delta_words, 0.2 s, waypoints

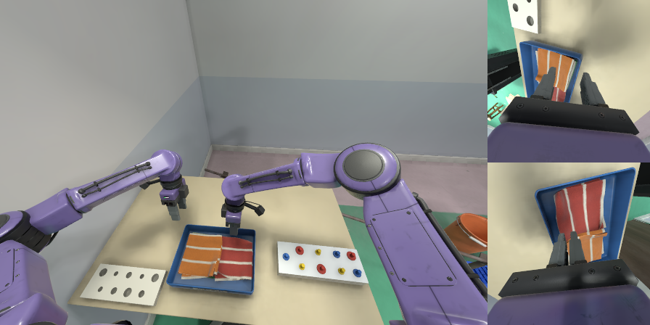R -36 615 267, -5 97 -24, -9 -25 -97, 10. L -243 559 313, 0 96 -27, 8 27 96, 49. Base. Head 3 44. Camera 1535, 0 70 72, 100 0 0

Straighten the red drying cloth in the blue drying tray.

R right 31 down 11 near 14 tipaway 6 tipright 1 L left 13 up 26 away 5 tipaway 4 open 6 B500500500
